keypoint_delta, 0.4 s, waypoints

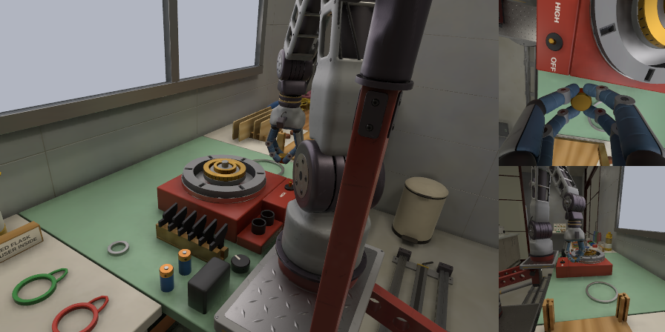R 121 366 847, 0 100 1, -95 0 32, 4, tips 19 -11 145, 18 10 145, -18 9 145, -18 -11 145. Base. Camera 486, 3 43 90, 100 -6 0

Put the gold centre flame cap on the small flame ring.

R440473471498499510505499487t499505498i500489495m500492496r500510496
